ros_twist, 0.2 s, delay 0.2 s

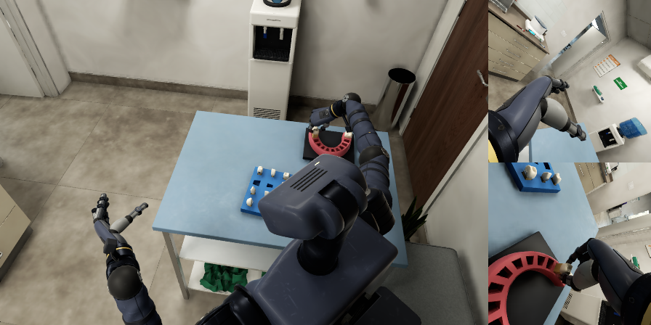R 553 -644 943, 25 -23 -94, 58 81 -5, 11, tips 16 28 124, 16 63 125, 7 45 62, -10 43 56, -22 41 51. L 510 217 1228, 58 -81 -5, -81 -58 5, 96, tips 15 12 123, 21 -106 124, 4 -106 125, -13 -107 122, -28 -104 102. Base. Camera -101 321 1997, 50 -43 -75, -64 -77 1

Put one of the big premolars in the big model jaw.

right_twist: {linear: {x: 0.001, y: 0.001, z: -0.039}, angular: {x: 0.00, y: 0.00, z: 0.00}}
right_gripper: {position: 0.000}
right_thumb: {thumb_x: 0.000, thumb_y: 0.000, thumb_z: 0.000}
right_index: {index_x: 0.000, index_y: 0.000, index_z: 0.000}
right_middle: {middle_x: 0.000, middle_y: 0.000, middle_z: 0.000}
right_ring: {ring_x: 0.000, ring_y: 0.000, ring_z: 0.000}
right_little: {little_x: 0.000, little_y: 0.000, little_z: 0.000}
left_twist: {linear: {x: 0.000, y: 0.000, z: 0.000}, angular: {x: 0.00, y: 0.00, z: 0.00}}
left_gripper: {position: 0.096}
left_thumb: {thumb_x: 0.000, thumb_y: 0.000, thumb_z: 0.000}
left_index: {index_x: 0.000, index_y: 0.000, index_z: 0.000}
left_middle: {middle_x: 0.000, middle_y: 0.000, middle_z: 0.000}
left_ring: {ring_x: 0.000, ring_y: 0.000, ring_z: 0.000}
left_little: {little_x: 0.000, little_y: 0.000, little_z: 0.000}
cmd_vel: {linear: {x: 0.000, y: 0.000}, angular: {z: 0.00}}
